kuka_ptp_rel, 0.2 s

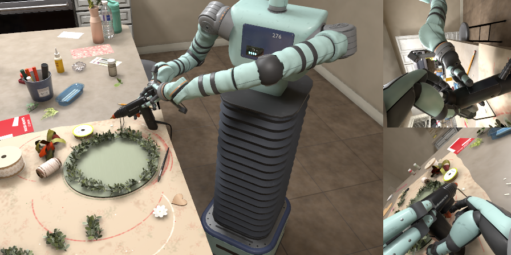R joints -25 28 11 131 -161 48 -85, 375 -341 69, 75 63 -21, 48 -74 -47, 48, tips 13 -1 104, 13 81 105, 5 36 60. L joints 97 -7 -98 54 -3 26 29, 376 -342 119, 36 -67 -65, 78 60 -18, 24, tips 13 -18 105, 17 -54 105, 4 -56 106. Torso joints 332. Camera 1257 348 823, -70 -39 -60, -49 87 1

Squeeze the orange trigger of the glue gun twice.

R: GRIP(46.1)
R: SET_thumb({thumb_x -0.1, thumb_y 1.4, thumb_z 0.0})
L: GRIP(9.0)
